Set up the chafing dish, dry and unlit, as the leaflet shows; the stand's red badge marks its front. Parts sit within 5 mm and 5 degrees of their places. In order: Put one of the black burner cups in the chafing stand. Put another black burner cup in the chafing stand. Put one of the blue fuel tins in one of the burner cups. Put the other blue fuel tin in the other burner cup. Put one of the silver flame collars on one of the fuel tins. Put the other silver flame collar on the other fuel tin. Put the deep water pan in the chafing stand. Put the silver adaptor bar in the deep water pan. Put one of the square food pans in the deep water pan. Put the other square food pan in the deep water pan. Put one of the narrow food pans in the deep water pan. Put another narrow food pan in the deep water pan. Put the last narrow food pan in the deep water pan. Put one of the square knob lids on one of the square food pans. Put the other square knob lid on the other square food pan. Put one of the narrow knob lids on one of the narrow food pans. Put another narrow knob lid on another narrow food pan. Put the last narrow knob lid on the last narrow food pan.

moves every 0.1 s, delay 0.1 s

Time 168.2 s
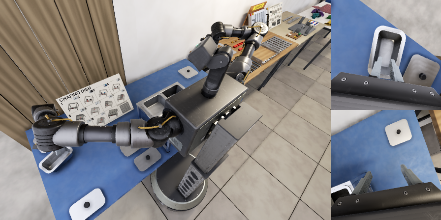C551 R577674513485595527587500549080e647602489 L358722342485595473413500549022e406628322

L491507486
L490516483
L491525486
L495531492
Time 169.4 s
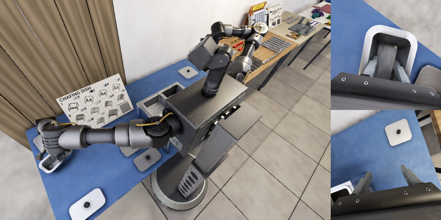C551 R577674513485595527587500549080e647602489 L354740335485595473413501549045e406641325

hold
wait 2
L500497500
L500486500
L500474500
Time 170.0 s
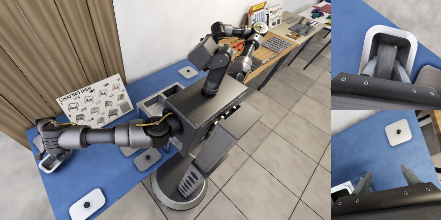C551 R577674513485595527587500549080e647602489 L354740335485595473413501549046e406641325

L500469500
L500472499
L500483500
hold
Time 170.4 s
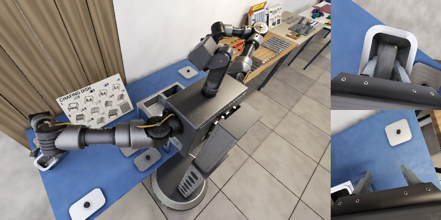C551 R577674513485595527587500549080e647602489 L354728335485595473413500549046e406635321

hold
hold
hold
L501499500
hold
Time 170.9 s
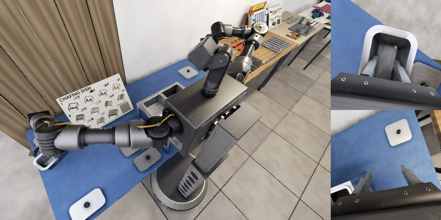C551 R577674513485595527587500549080e647602489 L354728335485595473413501549046e406634321

hold
L508495509500505501500
L517490519500512501500
L529484531500521500500
L538480540500527500500
